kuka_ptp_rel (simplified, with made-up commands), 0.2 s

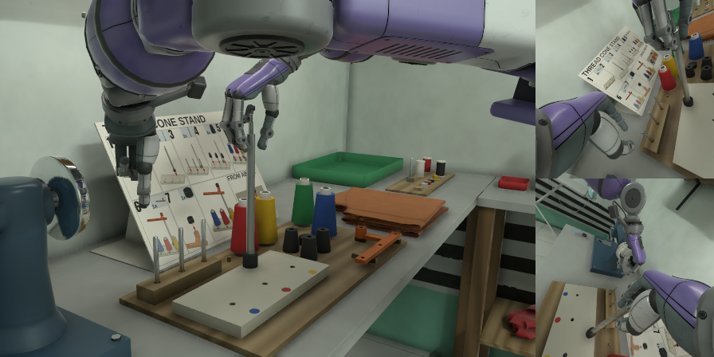R joints 123 20 -89 95 85 -58 16, 511 94 248, 0 -2 -100, 48 87 -1, 18, tips 15 30 124, 24 63 126, 7 63 125, -10 40 66. L joints 128 62 -108 90 105 -45 -18, 576 273 184, 0 0 -100, -77 64 0, 10, tips 15 -29 124, 15 -64 125, 6 -43 75, -10 -40 66. Torso joints 416. Base. Camera 41 734 360, 55 -81 -21, -82 -57 1

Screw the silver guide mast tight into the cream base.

R: PTP_REL {A1 -3.97, A2 -2.89, A3 5.42, A4 -10.21, A5 13.50, A6 -6.30, A7 -31.31}
L: PTP_REL {A1 -0.02, A2 0.02, A3 0.01, A4 -0.02, A5 0.03, A6 0.00, A7 -0.05}
L: GRIP(10.0)
